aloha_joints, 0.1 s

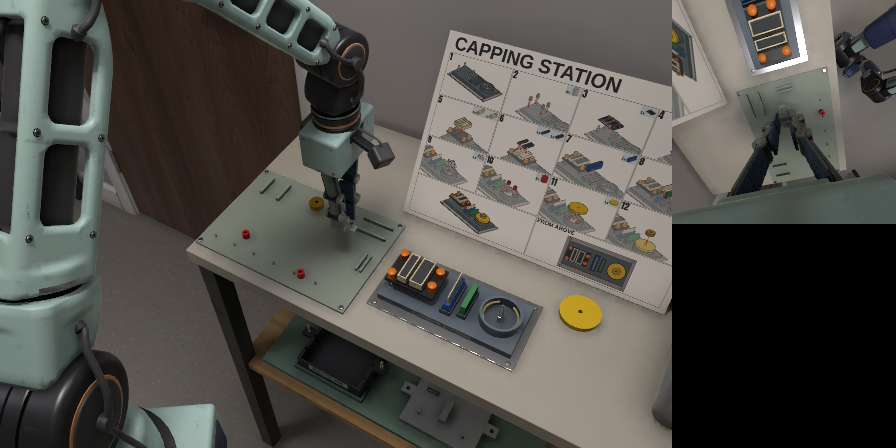R joints 15 34 -22 106 19 43 77, 437 -255 90, 1 0 -100, -82 57 -1, 16. Torso joints 334. Base. Camera -205 -255 775, 67 1 -74, -5 -100 -6
[0.261, 0.594, -0.385, 1.858, 0.326, 0.744, 1.351, 0.12, 0.334, 0.000, 0.000, 0.000]

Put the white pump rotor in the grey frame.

[0.357, 0.592, -0.392, 1.865, 0.325, 0.741, 1.247, 0.07, 0.334, 0.000, 0.000, 0.000]
